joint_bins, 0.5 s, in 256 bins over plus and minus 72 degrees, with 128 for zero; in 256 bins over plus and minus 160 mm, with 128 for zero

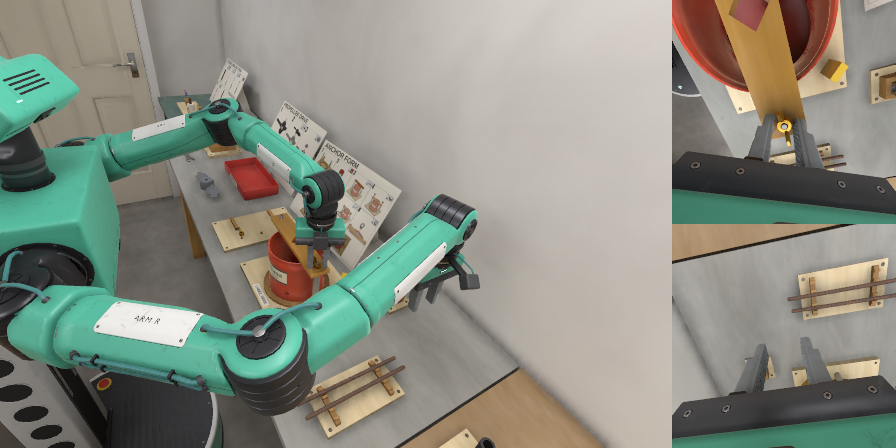R joints 104 41 -93 62 -84 99 -75, 729 -389 234, 1 0 -100, -99 -10 -1, 39. L joints 109 -8 -102 67 -67 84 -38, 583 -168 193, 0 0 -100, 94 -33 0, 24. Torso joints 568. Base. Camera 322 -751 768, 37 72 -58, 91 -40 8

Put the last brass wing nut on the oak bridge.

128 128 128 128 128 128 128 89 131 130 130 129 130 131 128 73 128 128 128 128
